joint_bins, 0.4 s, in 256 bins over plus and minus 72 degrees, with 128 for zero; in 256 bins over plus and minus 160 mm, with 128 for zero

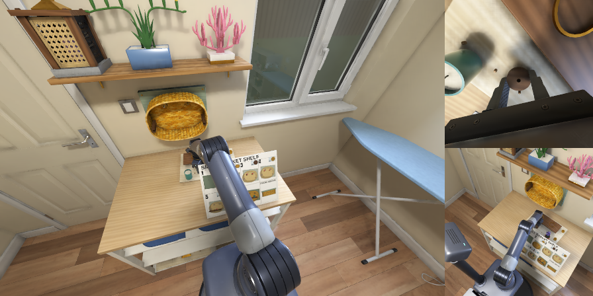R joints -11 78 42 0 60 -49, 678 119 21, 0 0 -100, 87 -50 0, 38. Torso joints 579. Base. Head -14 43. Camera 23 133 810, 71 -18 -68, -25 -97 0

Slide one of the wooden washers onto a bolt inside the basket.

128 123 131 128 129 128 2 128 128 128 128 128 128
